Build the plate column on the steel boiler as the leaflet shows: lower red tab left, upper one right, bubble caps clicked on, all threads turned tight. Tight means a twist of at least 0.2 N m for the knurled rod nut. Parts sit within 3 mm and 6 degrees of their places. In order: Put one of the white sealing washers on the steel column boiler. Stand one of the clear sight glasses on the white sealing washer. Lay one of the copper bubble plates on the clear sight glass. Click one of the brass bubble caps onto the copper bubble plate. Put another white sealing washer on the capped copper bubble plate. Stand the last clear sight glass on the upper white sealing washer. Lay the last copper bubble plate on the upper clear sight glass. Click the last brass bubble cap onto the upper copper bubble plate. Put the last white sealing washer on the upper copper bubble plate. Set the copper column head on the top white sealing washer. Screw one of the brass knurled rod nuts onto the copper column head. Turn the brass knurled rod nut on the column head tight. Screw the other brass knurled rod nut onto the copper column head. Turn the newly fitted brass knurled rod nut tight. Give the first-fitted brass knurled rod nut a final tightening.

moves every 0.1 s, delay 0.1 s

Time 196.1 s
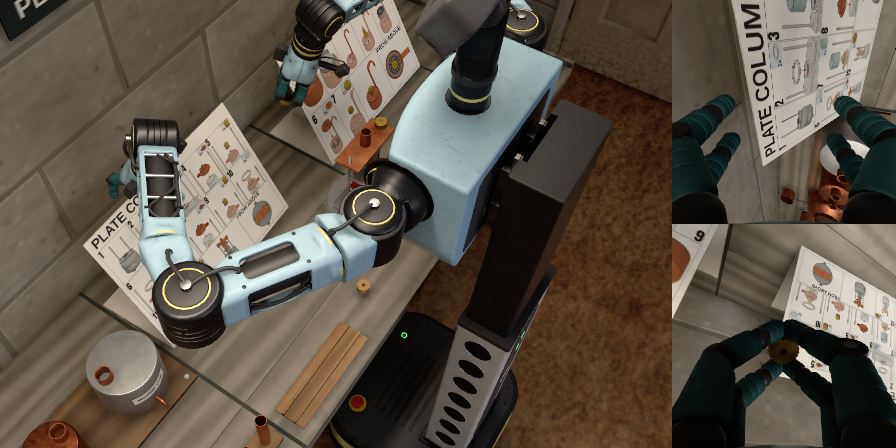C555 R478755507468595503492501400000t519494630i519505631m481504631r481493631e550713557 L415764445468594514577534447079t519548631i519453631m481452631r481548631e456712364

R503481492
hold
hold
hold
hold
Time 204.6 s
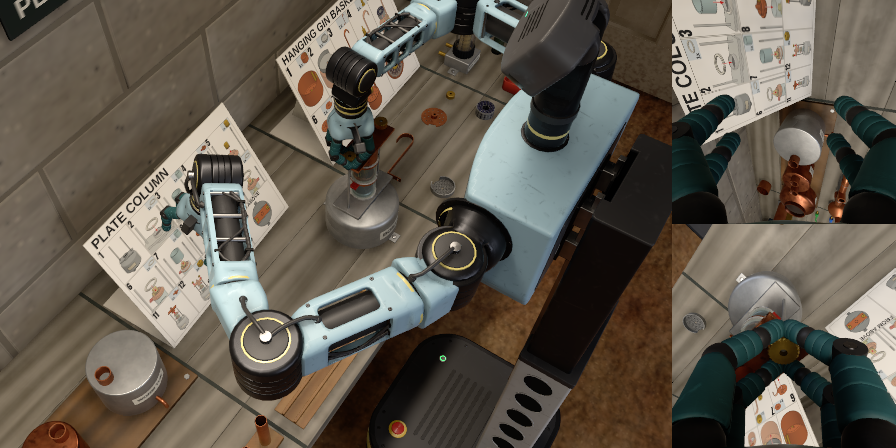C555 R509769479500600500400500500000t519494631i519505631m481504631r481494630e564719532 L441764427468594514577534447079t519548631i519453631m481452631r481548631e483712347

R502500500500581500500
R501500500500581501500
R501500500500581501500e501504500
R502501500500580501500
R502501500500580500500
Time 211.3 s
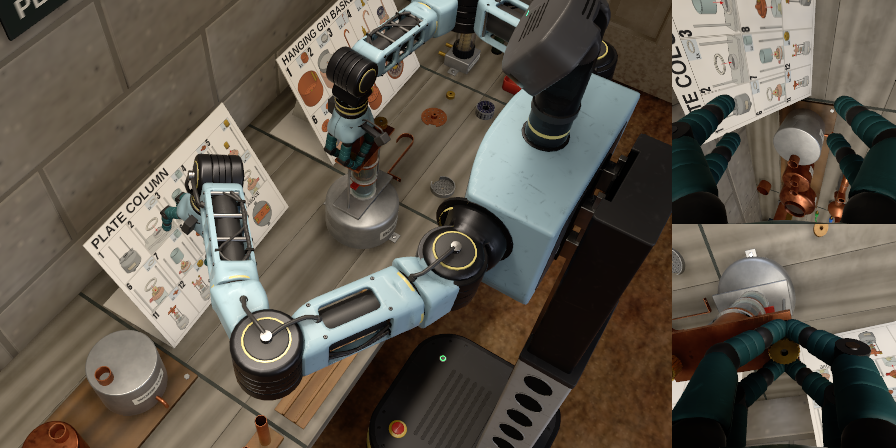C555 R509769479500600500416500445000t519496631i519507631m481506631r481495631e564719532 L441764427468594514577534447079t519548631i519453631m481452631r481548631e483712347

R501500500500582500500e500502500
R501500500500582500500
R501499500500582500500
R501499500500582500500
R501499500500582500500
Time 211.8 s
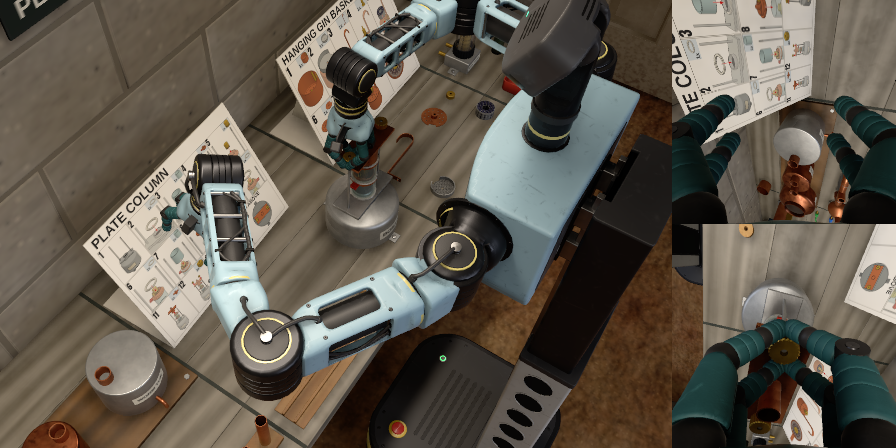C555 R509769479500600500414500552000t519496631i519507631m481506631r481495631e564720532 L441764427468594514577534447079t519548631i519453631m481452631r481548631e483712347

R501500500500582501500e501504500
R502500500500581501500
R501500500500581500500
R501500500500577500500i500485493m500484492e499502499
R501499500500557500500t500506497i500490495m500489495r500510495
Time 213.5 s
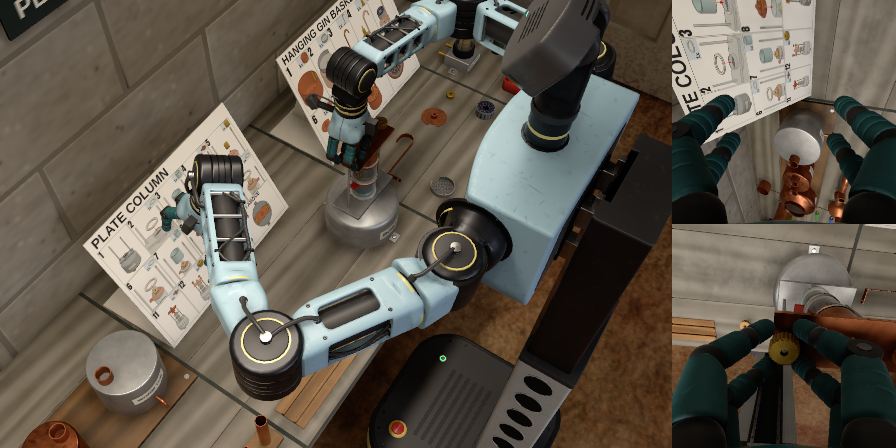C555 R509769479500600500542500591013t519485631i519515631m481514631r481485631e564722531 L441764427468594514577534447079t519548631i519453631m481452631r481548631e483712347

R502500500500431500500
R501499500500423501500
R501499500500420501500e500493501
R501499500500419501500
R502499500500418500500
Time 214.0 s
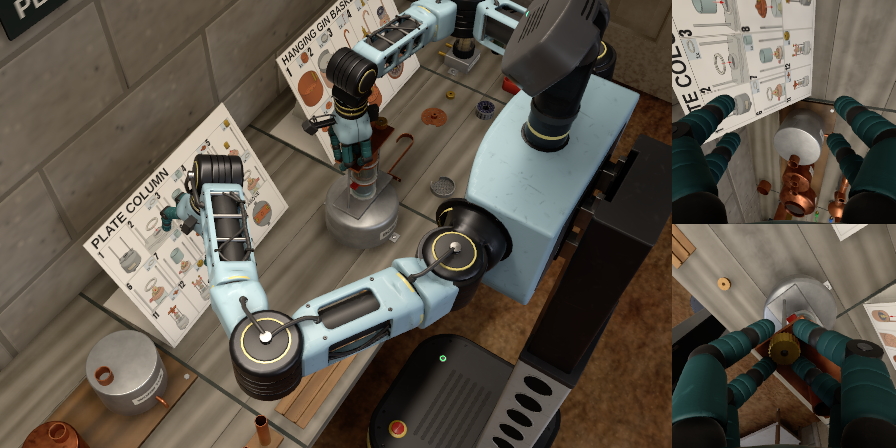C555 R509769479500600500445500584013t519485631i519515631m481515631r481485631e564721532 L441764427468594514577534447079t519548631i519453631m481452631r481548631e483712347

R502500500500418500500
R502499501500418500500
R501499501500419500500
R501499501500419500500e499494500
R501499500500419500500
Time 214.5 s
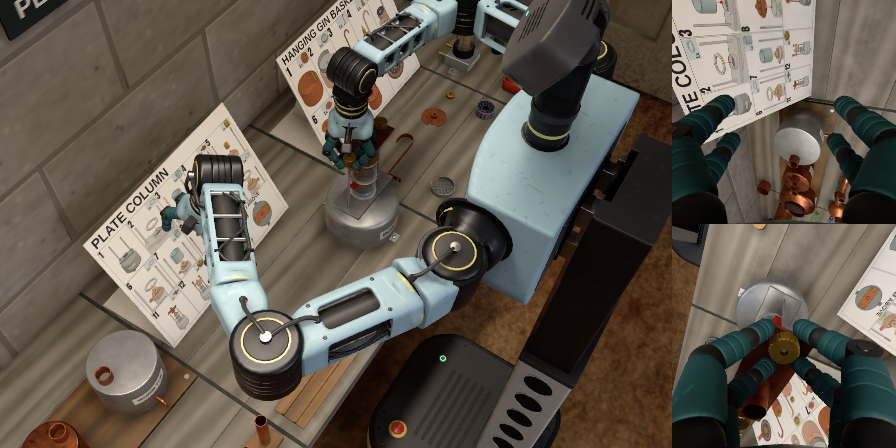C555 R509769479500600500401500487013t519485631i519515631m481515631r481485631e564720532 L441764427468594514577534447079t519548631i519453631m481452631r481548631e483712347

R501499500500418500500
R502500500500418500500
R502500500500418500500
R502500500500418500500e500497500
R502499500500418500500
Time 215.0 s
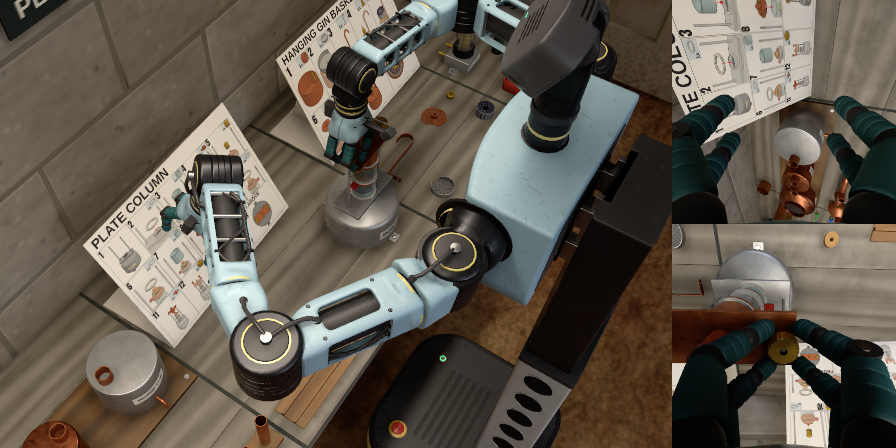C555 R509769479500600500468500405013t519485631i519515631m481515631r481485631e564719532 L441764427468594514577534447079t519548631i519453631m481452631r481548631e483712347

R501499500500418500500
R501499500500419500500
R501500500500419501500e500497500
R502499500500419501500
R502499501500418501500
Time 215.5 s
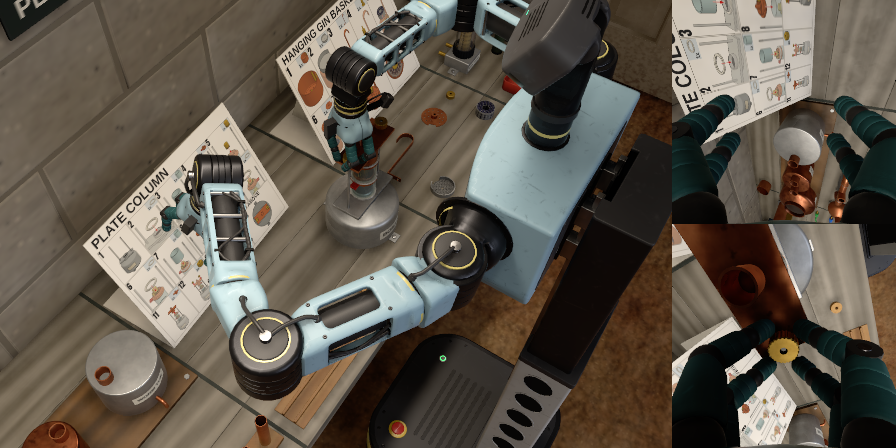C555 R509769479500600499571500429013t519485631i519515631m481515631r481485631e564717532 L441764427468594514577534447079t519548631i519453631m481452631r481548631e483711347

R502499501500418501500
R502499500500418500500t500505500i500495500m500495500r500505500
R501500500500418500500e498496499
R501500500500422501500t500505500m500495500
R501499500500443501500t500505500i500495500m500495500r500505500
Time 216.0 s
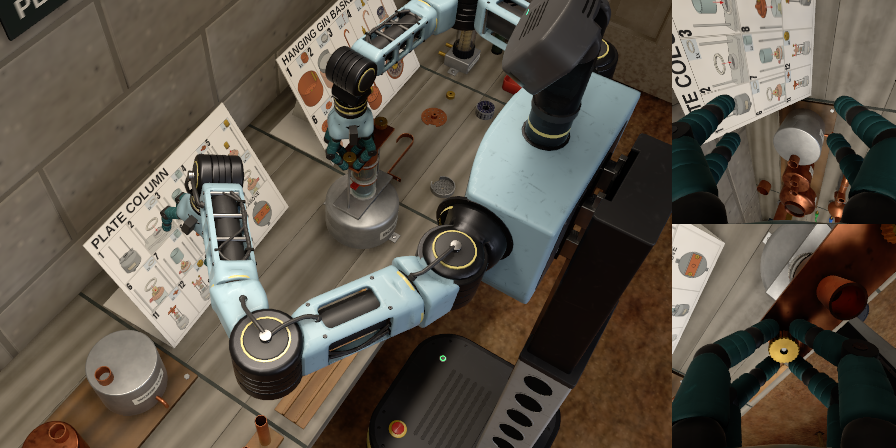C555 R509769479500600500595500533005t519490631i519511631m481510631r481489631e564717532 L441764427468594514577534447079t519548631i519453631m481452631r481548631e483712347

R502499500t500505500i500495500m500495500r500505500
Rt500505500i500495500m500495500
Rt500501500i500499500m500498500r500501500
Rt500504498i500494497m500494497r500505497
R501500500500499500500t500509496i500487494m500487494r500512494
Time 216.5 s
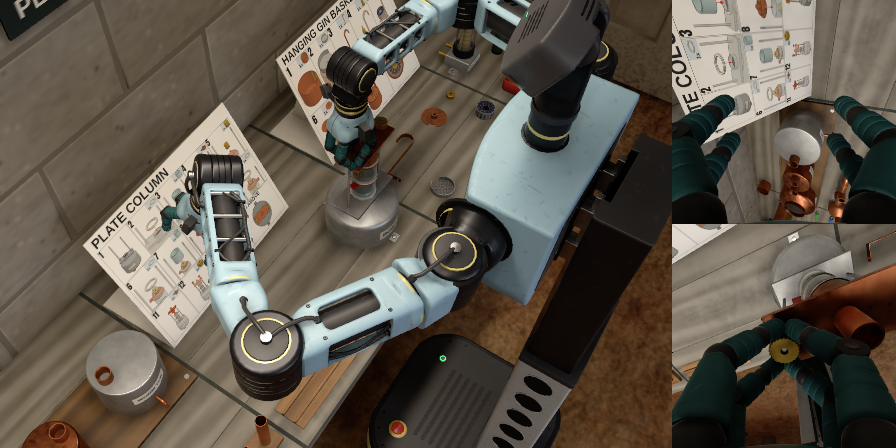C555 R509769479500600500582500558000t519494632i519508631m481507632r481493631e564716532 L441764427468594514577534447079t519548631i519453631m481452631r481548631e483712347

Rt500511495i500484493m500484492r500515493
Rt500509496i500487494m500487494r500512495
R502499500m500488494
R502499500500504500500i500488494
R502499500500525500500
R501499500500549500500
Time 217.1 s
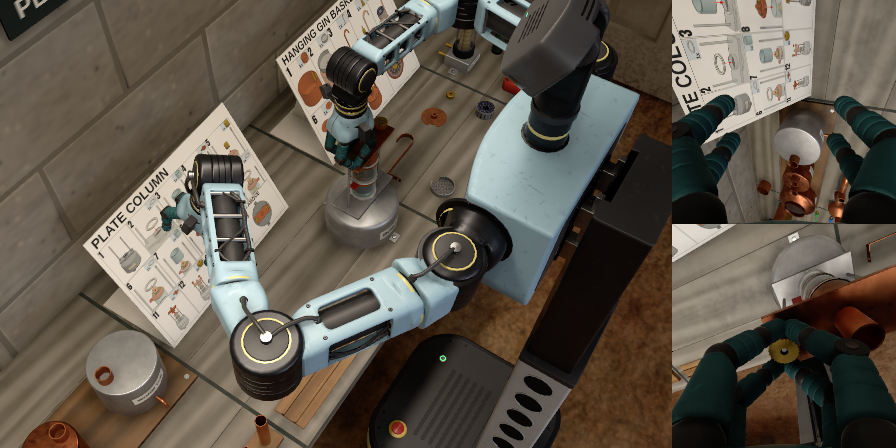C555 R509769479500600500583500556000t519495631i519507631m481506631r481494631e564716532 L441764427468594514577534447079t519548631i519453631m481452631r481548631e483712347

R501499500500568500500t499507497
R502500500500577500500t499509496i500487494m500486493r500512494e500500500
R502500500500580500500i500486493m500485492r500514493
R502500500500581500500t500509495i500486493m500483491r500515492
R501500500500582500500
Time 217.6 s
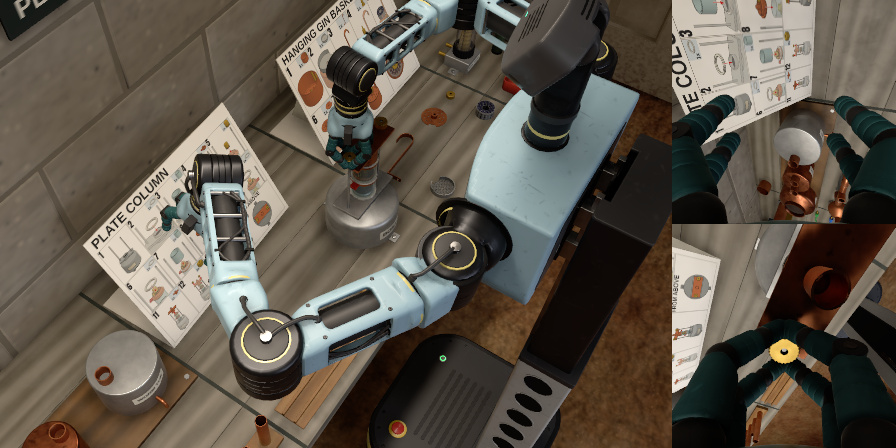C555 R509769479500600500595500468000t519496631i519504630m481506631r481495631e564717532 L441764427468594514577534447079t519548631i519453631m481452631r481548631e483712347

R501500500500582500500
R501500500500582500500e500501500
R501500500500582499500
R501500500500582499500
R501500500500582500500
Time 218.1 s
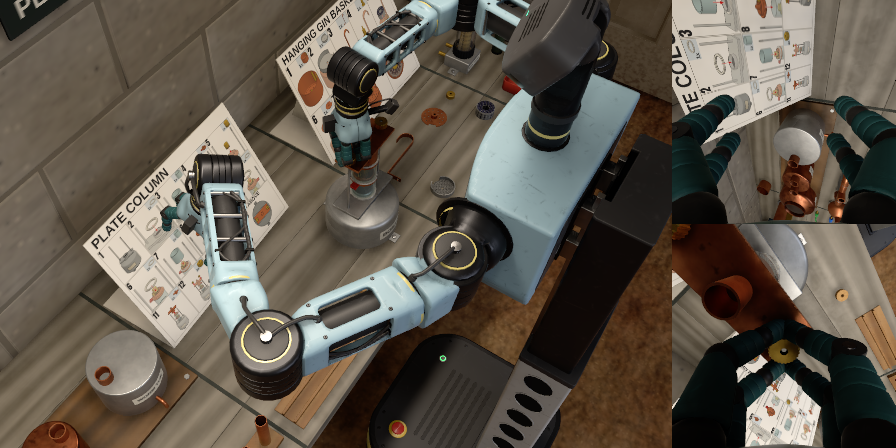C555 R509769479500600500512500401000t519496630i519504630m481506631r481495630e564718532 L441764427468594514577534447079t519548631i519453631m481452631r481548631e483712347

R501500500500581500500e500501500
R501500500500581500500
R501500500499582500500
R501500500500582500500
R502500500500582500500
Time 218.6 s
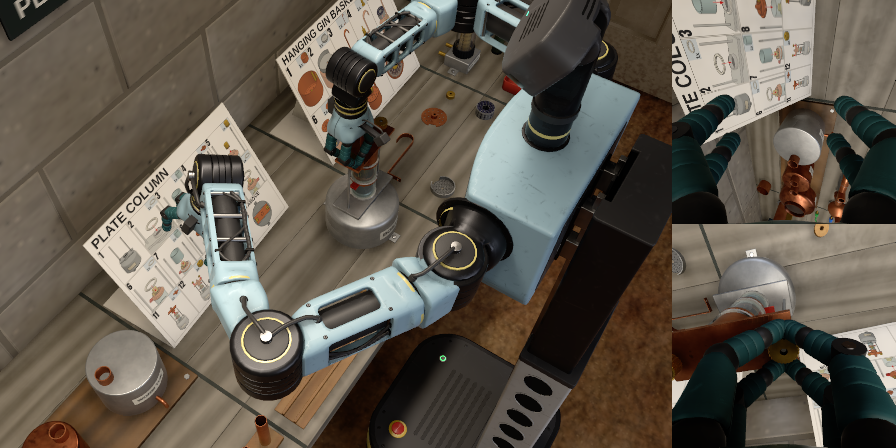C555 R509769479500600500416500445000t519496630i519504630m481506631r481495630e564719532 L441764427468594514577534447079t519548631i519453631m481452631r481548631e483712347

R502500500500582500500e500501500
R502500500500582501500
R501500500500582501500
R501500500500582500500
R501500500500582500500
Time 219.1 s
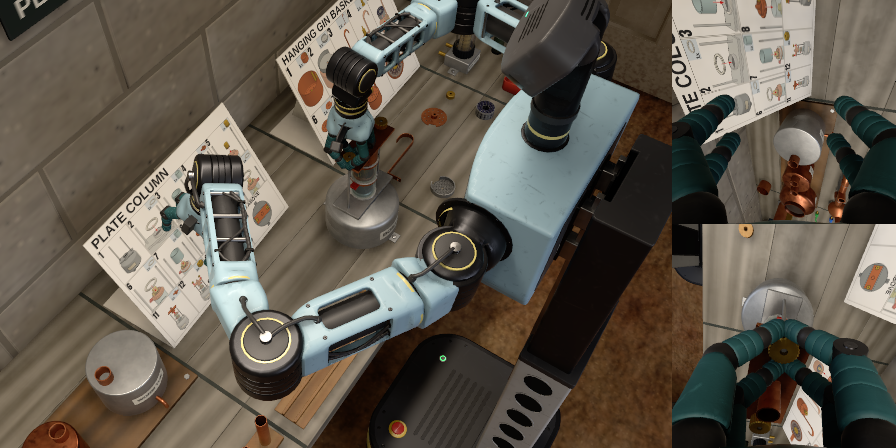C555 R509769479500600500414500552000t519495630i519506631m481506631r481495630e564720532 L441764427468594514577534447079t519548631i519453631m481452631r481548631e483712347

R501500500500581500500
R502500500500581500500e500504499
R502500500500582500500
R501500500500578500500
R501500500500557500500t499506497i500490495m500489494r500509495
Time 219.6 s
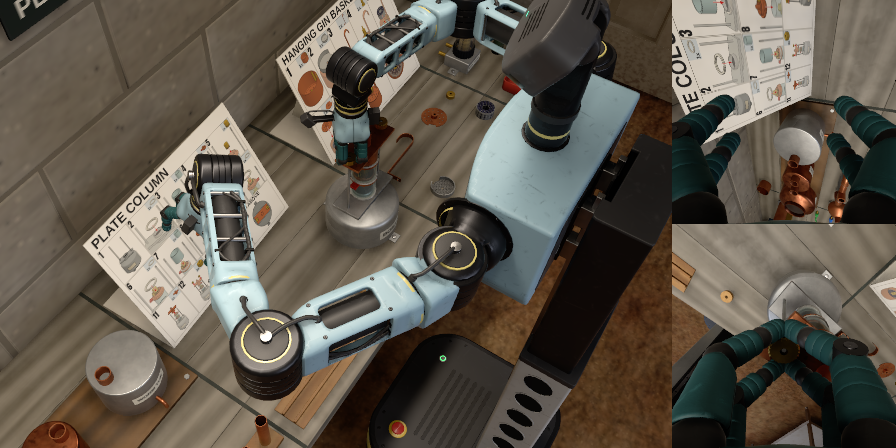C555 R509769479500600500508500600000t519495630i519506631m481506631r481495630e564722531 L441764427468594514577534447079t519548631i519453631m481452631r481548631e483711347

R501500500500533500500t499497499i500501498m500500498r500499499
Rt500491501i500508500m500508500r500492501
Rt500491501m500508501r500491501
Ri500508501m500507501
Rt500497500i500504501
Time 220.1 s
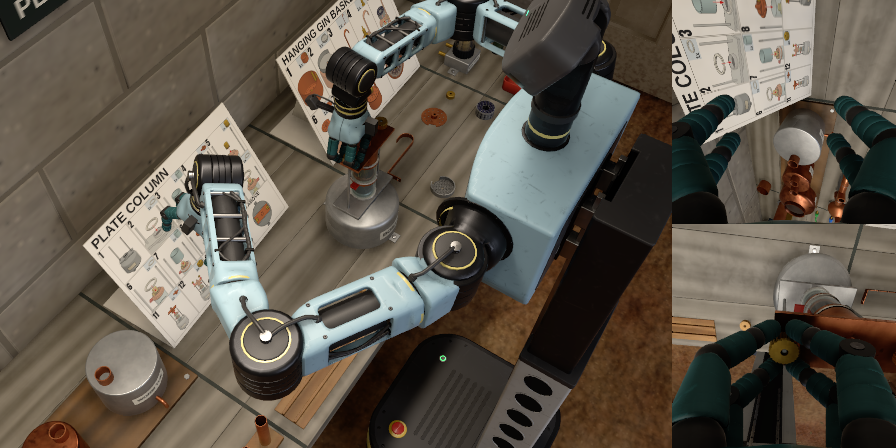C555 R509769479500600500546500589009t519487631i519512631m481512631r481488631e564723531 L441764427468594514577534447079t519548631i519453631m481452631r481548631e483711347

Rm500502500
hold
hold
R502499500500475500500e500495501
R502499500500450501500
R502499500500431501500
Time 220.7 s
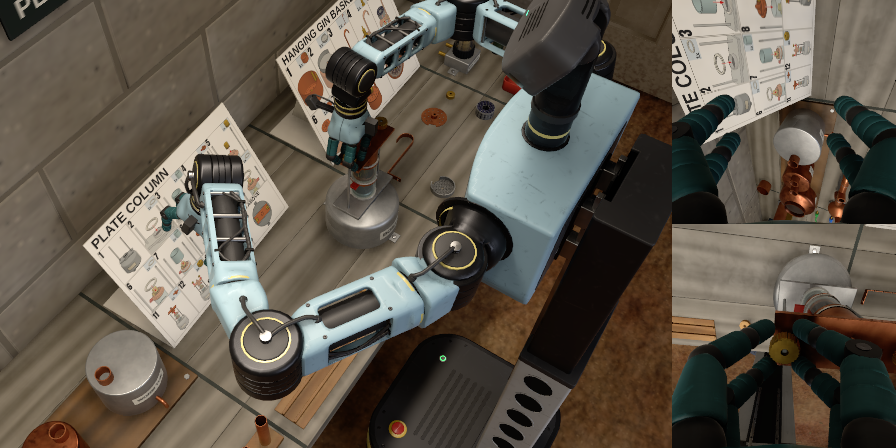C555 R509769479500600500535500594013t519485631i519515631m481515631r481485631e564722531 L441764427468594514577534447079t519548631i519453631m481452631r481548631e483711347

R502500500500423501500
R502499501500420500500
R501499501500419500500e499495500
R501499501500418500500
R501500500500418500500
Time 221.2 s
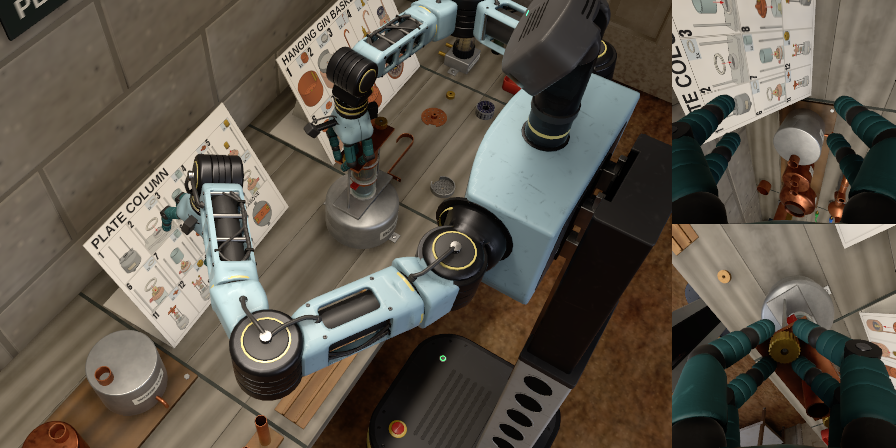C555 R509769479500600500436500577013t519485631i519515631m481515631r481485631e564721532 L441764427468594514577534447079t519548631i519453631m481452631r481548631e483712347

R502500500500418500500e499494500
R502500500500418500500
R502499500500419500500
R501499500500419500500
R501499500500419500500
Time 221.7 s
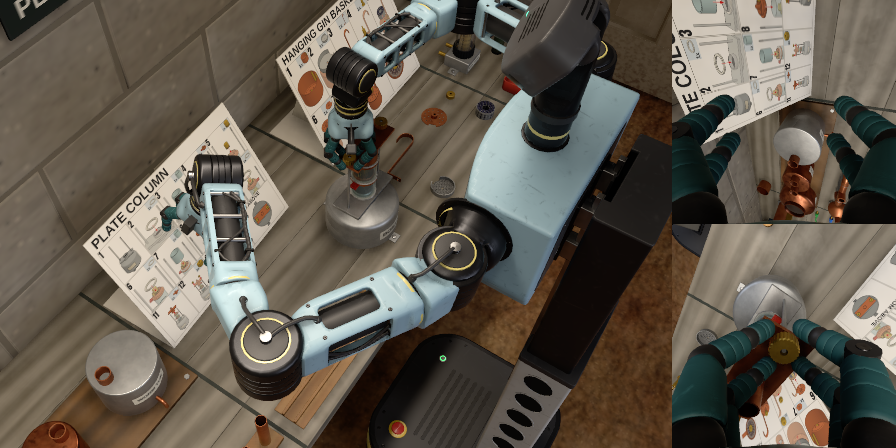C555 R509769479500600500403500476013t519485631i519515631m481515631r481485631e564719532 L441764427468594514577534447079t519548631i519453631m481452631r481548631e483712347

R501499500500418500500e500497500
R502499501500418500500
R502500501500418500500
R502500500500418500500
R501500500500418500500e499495500
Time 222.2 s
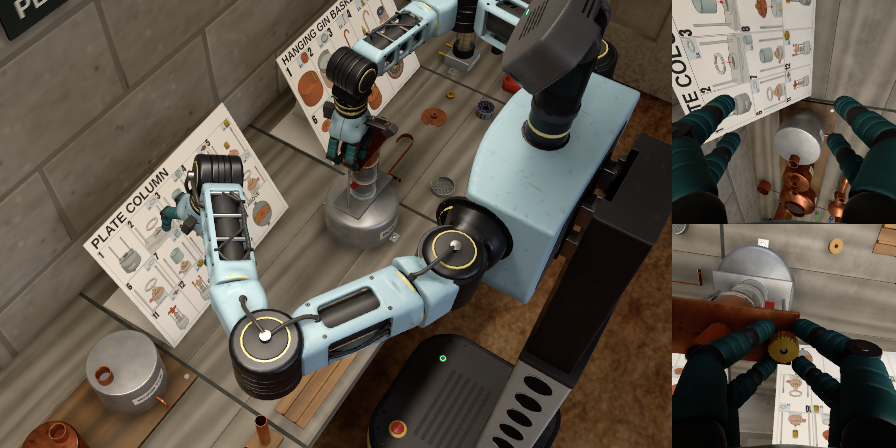C555 R509769479500600500479500402013t519485631i519515631m481515631r481485631e564718532 L441764427468594514577534447079t519548631i519453631m481452631r481548631e483711347

R501499500500418500500
R501499500500419500500
R502499500500419500500
R502499500500419501500
R502499500500418501500e500498500
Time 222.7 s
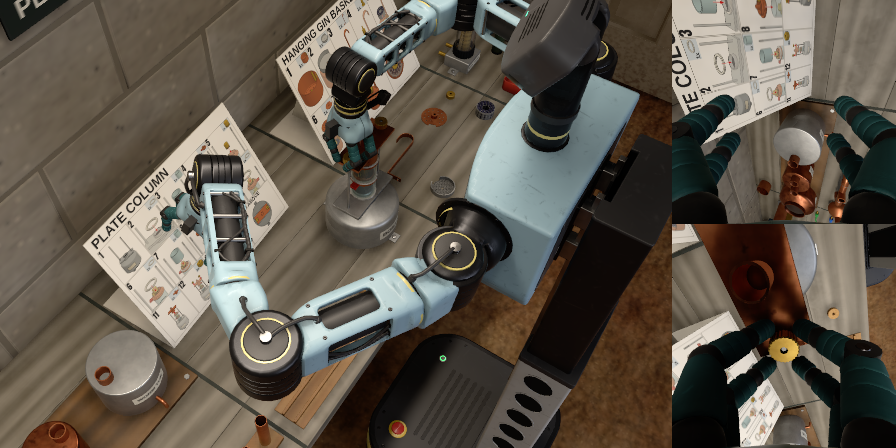C555 R509769479500600500578500438013t519485631i519515631m481515631r481485631e564717532 L441764427468594514577534447079t519548631i519453631m481452631r481548631e483712347

R502499501500418501500t500505500i500494500m500494500r500505500
R501500501500418500500
R501500500500422500500t500505500i500494500r500505500
R501500500500443500500t500505500i500494500m500494500r500506500
Rt500505500i500494500m500494500r500505500
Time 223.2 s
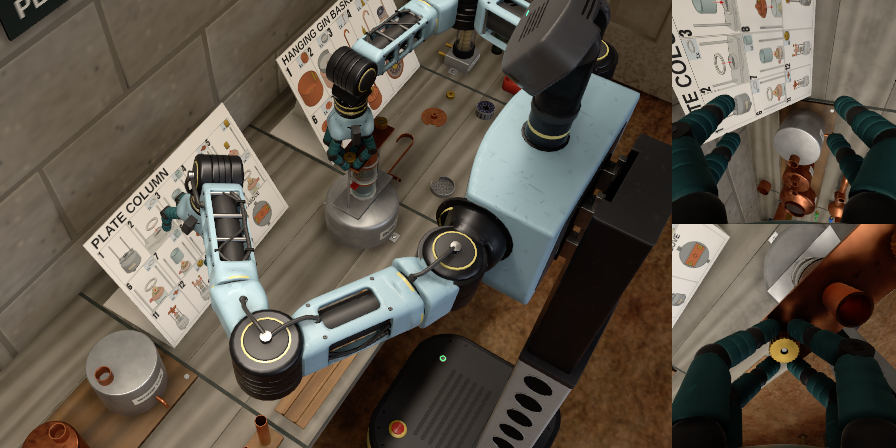C555 R509769479500600500591500541003t519490631i519509631m481509631r481490631e564717532 L441764427468594514577534447079t519548631i519453631m481452631r481548631e483712347

R502499500500486501500t500505500i500499500r500505500
Rt500504498i500492497m500493497r500506497
Rt500508496i500486493m500488494r500513494
Rt500510495i500482492m500484492r500516492
R502500500500504500500i500483492m500484492e500497500
